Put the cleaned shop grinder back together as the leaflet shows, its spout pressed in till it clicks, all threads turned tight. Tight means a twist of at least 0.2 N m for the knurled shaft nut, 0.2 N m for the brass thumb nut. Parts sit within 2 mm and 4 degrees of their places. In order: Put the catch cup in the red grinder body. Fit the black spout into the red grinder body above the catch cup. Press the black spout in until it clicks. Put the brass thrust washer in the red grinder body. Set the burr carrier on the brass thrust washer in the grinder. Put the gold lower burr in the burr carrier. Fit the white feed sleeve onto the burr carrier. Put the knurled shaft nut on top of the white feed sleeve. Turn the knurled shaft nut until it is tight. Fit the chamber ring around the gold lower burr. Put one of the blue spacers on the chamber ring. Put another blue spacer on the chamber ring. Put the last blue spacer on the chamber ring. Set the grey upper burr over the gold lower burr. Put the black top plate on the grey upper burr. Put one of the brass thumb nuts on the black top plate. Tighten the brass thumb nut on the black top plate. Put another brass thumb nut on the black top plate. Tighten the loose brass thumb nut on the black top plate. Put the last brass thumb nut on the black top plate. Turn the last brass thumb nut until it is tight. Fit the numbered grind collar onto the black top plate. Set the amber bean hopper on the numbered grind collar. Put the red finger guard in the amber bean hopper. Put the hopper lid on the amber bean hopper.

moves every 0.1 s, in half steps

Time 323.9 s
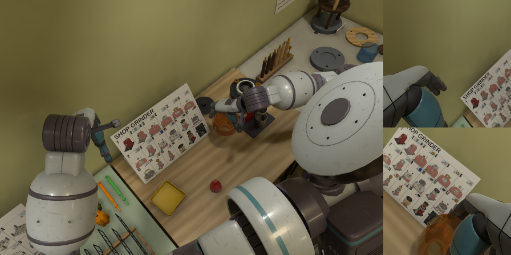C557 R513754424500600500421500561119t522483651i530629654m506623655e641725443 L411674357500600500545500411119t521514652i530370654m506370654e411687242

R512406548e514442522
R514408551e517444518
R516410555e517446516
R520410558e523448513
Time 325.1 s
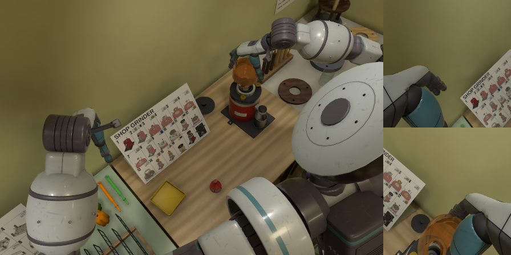C557 R536716461500600500421500561119t522485651i530628654m506623655e666699443 L411674357500600500545500411119t521514652i530370654m506370654e411687242

R521530530
R508518514i499486503m501488500
hold
hold
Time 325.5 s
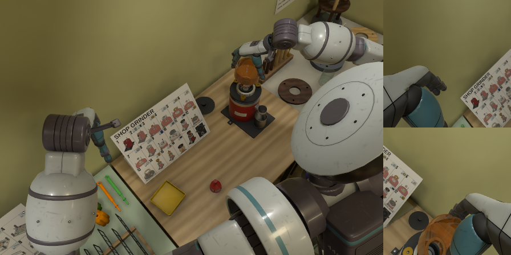C557 R539720465500600500421500561119t522485651i530625655m506623654e670700441 L411674357500600500545500411119t521514652i530370654m506370654e411687242

hold
R498502501498500496500t499528506i499490502
R496504502494500494500
R494504501491500491500
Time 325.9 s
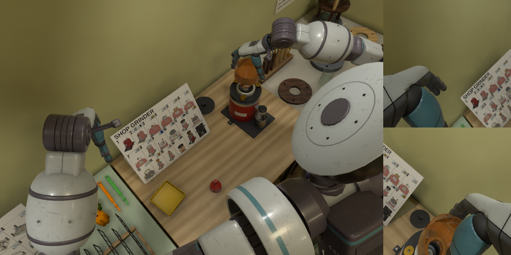C557 R539721465503600497421504561118t522486652i530626654m506624654e668700442 L411674357499600499545500411119t521514652i530370654m506370654e411687242

R496504500491500491500
R497506499494500494500
R500510500m501485501
R500512500
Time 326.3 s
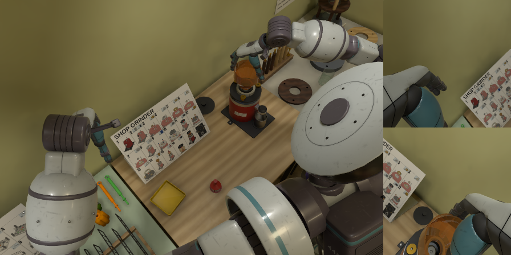C557 R539722465507600493421510561118t522486652i530626654m506624654e665701443 L411674357500600499545500411119t521514652i530370654m506370654e411687242

R500516500
R500518500
R500520500
R500512500
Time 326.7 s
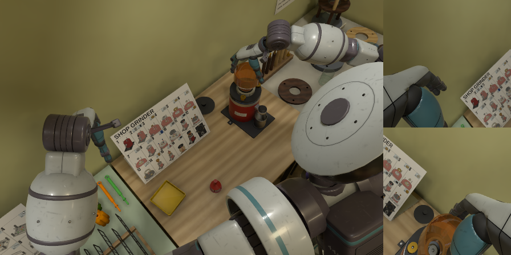C557 R539726465507600493421510561118t521486652i530626654m506624655e666702442 L411674357500600499545500411119t521514652i530370654m506370654e411687242

hold
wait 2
R500502500
R502502499
hold
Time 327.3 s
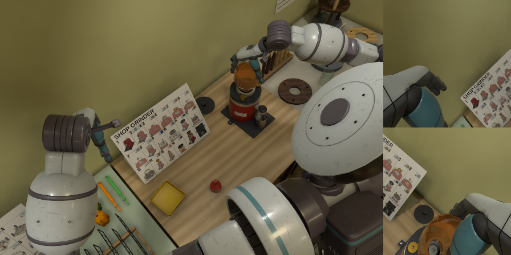C557 R539726464507600493421510561118t521486652i530626654m506624655e666702442 L411674357500600499545500411119t521514652i530370654m506370654e411687242

hold
hold
R500504500t500513503i499495501m500492500
Rt500501500i500499500m500499500
Rt500499500i500501500m500501500
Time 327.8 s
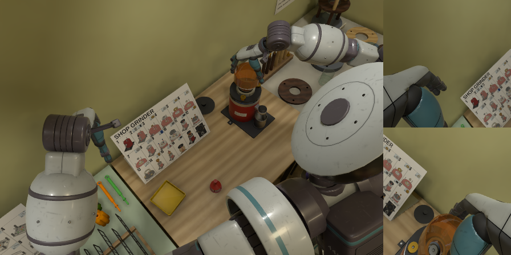C557 R539726464507600493421509561119t522485651i530626654m506625654e666702442 L411674357500600499545500411119t521514652i530370654m506370654e411687242

hold
Rt500499500i500501500m500501500
Rm500502500
Rt500496498i500504499m500506500
Rt500493496i500509496m500510497
Ri500508496m500508497
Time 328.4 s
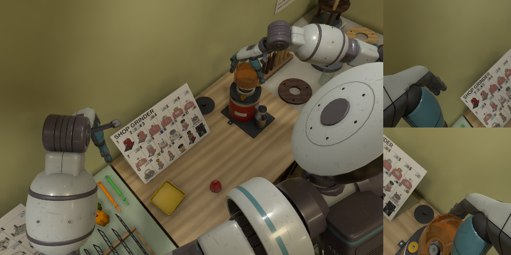C557 R539727464507600493421509561119t522480649i530633652m506632654e666703442 L411674357500600499545500411119t521514652i530370654m506370654e411687242

Rt500498499i500505497
Rt502502501i500505496
Ri500506495
Rt500502500i500502497
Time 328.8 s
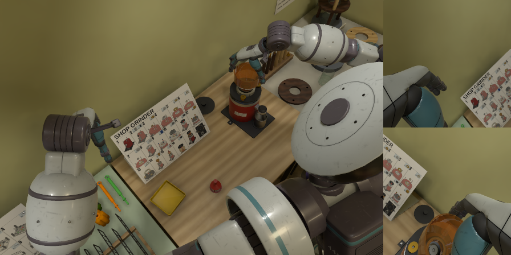C557 R539727464507600493421509561119t523479649i530637649m506636651e666703442 L411674357500600499545500411119t521514652i530370654m506370654e411687242

Rt498501500i500499501
R500492500t498501500i500497502
R500480500i500497502
R500468500
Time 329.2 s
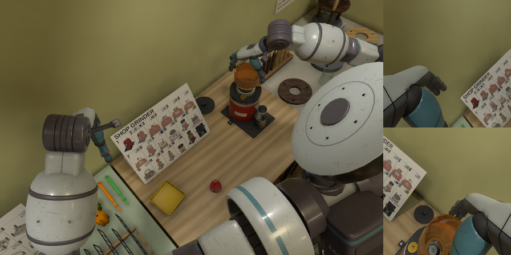C557 R539725464507600493421509561119t522481649i530636650m506636651e666702443 L411674357499600499545500411119t521514652i530370654m506370654e411687242

R500460500
R500460500
R500466500e494480506
R500478500
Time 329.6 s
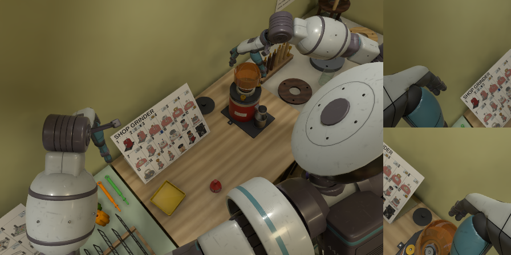C557 R539717464507600493421509561119t522481649i530635650m506636651e664698444 L411674357500600499545500411119t521514652i530370654m506370654e411687242

hold
R500500500
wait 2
Rm500498500
Rt500501501i497498501m500482501
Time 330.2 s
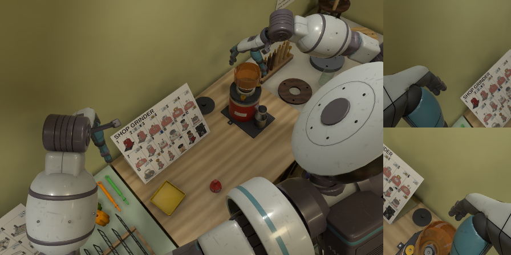C557 R539715464507600493421509561119t522481649i530635650m506636651e664698444 L411674357500600499545500411119t521514652i530370654m506370654e411687242

Rt500503502i495496502m500444486
Rt500505503i493495502m502427459
Ri494496501m503445448
Rm502475461
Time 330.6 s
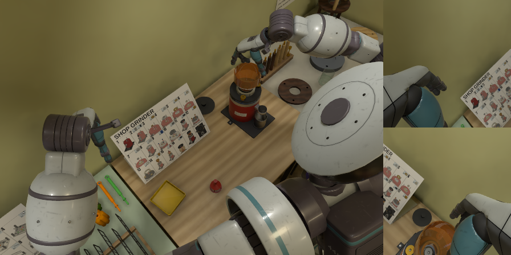C557 R539715464507600493421509561091t521485651i523631652m507561614e664698444 L411674357500600499545500411119t521514652i530370654m506370654e411687242

hold
Rm500498492
Rm501499495
hold
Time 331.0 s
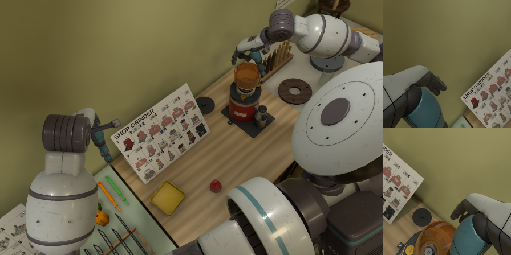C557 R539715464507600493421509561086t522486652i521630652m508555595e664698444 L411674357500600499545500411119t521514652i530370654m506370654e411687242

hold
R493496483500494500500t500507501i500490502m500500499
R482492462500486500500t500510501i500487502
R472490440501480502500t500512501i500485502
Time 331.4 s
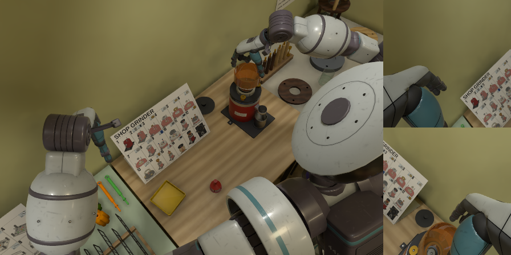C557 R537715460507600494418509557075t522492653i521621654m509554593e663698445 L411674358499600499545500411119t521514652i530370654m506370654e411687242

R466494425501474502500t500511500i500488500
R464504420501470502500t500511500i500489500
R464512420501470502500t500511500i500490500
R465518419498470501500t500511500i500490500e466512509
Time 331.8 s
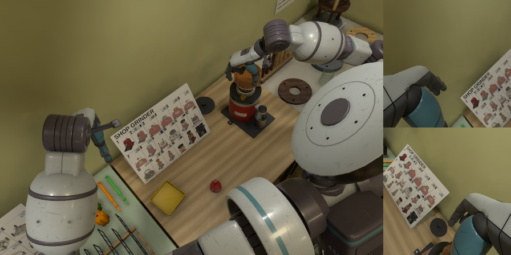C557 R529715444507600497408507539054t522506653i521606654m509554593e656700447 L411674357499600499545500411119t521514652i530370654m506370654e411687242

R466522420498470501500t500511500i500489500e466514509
R465526421499472503500t499511500i500489500e465520507
R465532423499472503500t500511500i501489500
R466536425499472503500t500510500i501489500
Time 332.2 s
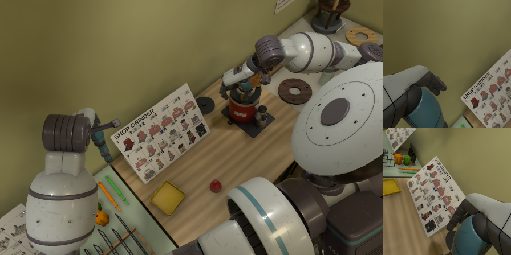C557 R521721427506600498402507517033t521520653i522593655m509554593e648704449 L411674357499600499545500411119t521514652i530370654m506370654e411687242

R466540428499472503500t500509500i501494500
R468542428499470503500t500509500i500496500
R469544430499472503500t500499500i500498500
R469548430499472503500t501505499i501490499m500500498
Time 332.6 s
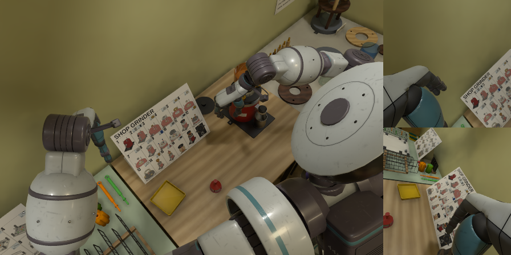C557 R515729413505600500400505498021t521529653i522586655m509554593e639712449 L411674357499600499545500411119t521514652i530370654m506370654e411687242

R470550432499472503500t500501500i500498500m499500500
R473552433499472503500t500504500m500500501
R475554432499472503500t500502500i500499500m500500501
R476554434499472503500t501510498i502490498m500500497e463534490
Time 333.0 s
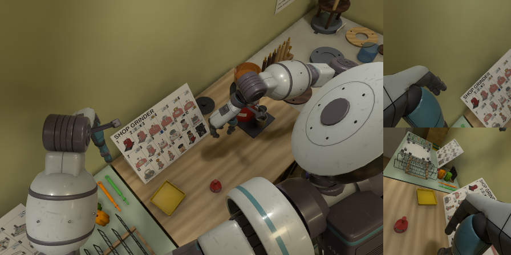C557 R507742396504600501403504474016t522531653i523582654m509554593e629721447 L411674357499600499545500411119t521514652i530370654m506370654e411687242

R477556435499474503500t500501500i500501500m500501500
R478556434499474503500m500500501
R483558434499472503500
R483556434497472504500
